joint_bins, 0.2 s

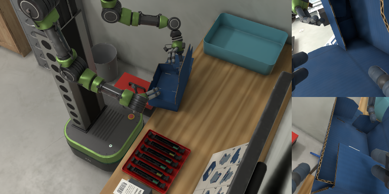R joints -4 3 78 32 -106 -48, 425 -19 85, 5 86 -50, 76 29 58, 80, tips 0 -49 145, 12 48 147, -12 49 147. L joints 27 -8 88 42 -69 -121, 469 189 119, 37 -90 -24, 34 37 -87, 79, tips 0 46 146, 12 -50 147, -12 -50 147. Torso joints 760. Base. Camera 1010 -932 1522, -33 49 -80, 86 50 -5

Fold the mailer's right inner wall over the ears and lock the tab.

128 128 128 128 128 128 162 128 128 128 128 128 128 128 128 128 128 128 128 128 128 128 211 128 129 127 128 128 128 128 128 128 128 128 128 128
